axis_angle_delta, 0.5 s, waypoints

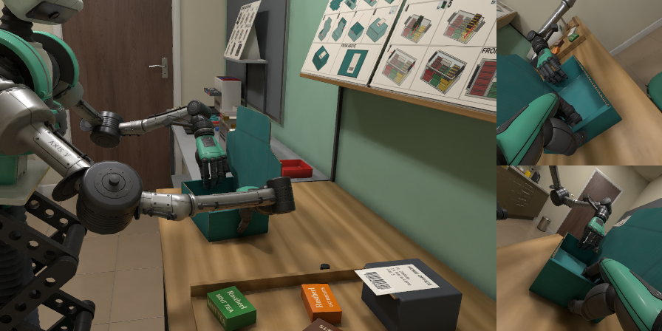R 533 -114 37, -9 42 -90, -8 90 42, 19, tips 16 30 126, 21 64 126, 3 65 126, -14 66 124, -30 69 112. L 484 114 63, 1 -1 -100, -17 99 -1, 4, tips 13 -38 123, 18 -56 126, 3 -57 125, -14 -57 121, -27 -58 109. Base. Camera 313 -1041 459, 24 93 -28, 97 -24 3

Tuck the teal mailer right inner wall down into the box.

right position: 0.3 -0.2 0.1; rotation: 0.51 -0.04 -0.86 1.5; gripper: 2.9; thumb: -0.6 -0.4 -0.1; index: 0.0 0.7 -0.1; middle: 0.1 0.7 -0.2; ring: 0.1 1.0 0.0; little: -0.1 1.3 -0.1
left position: -0.1 0.2 -0.5; rotation: 0.71 0.68 0.18 0.6; gripper: 0.0; thumb: 0.3 -2.7 -1.3; index: 0.2 1.9 -0.8; middle: 0.1 0.7 -0.4; ring: 0.2 0.2 -0.1; little: 0.0 0.0 0.0
base: 0.0 0.0 0.0
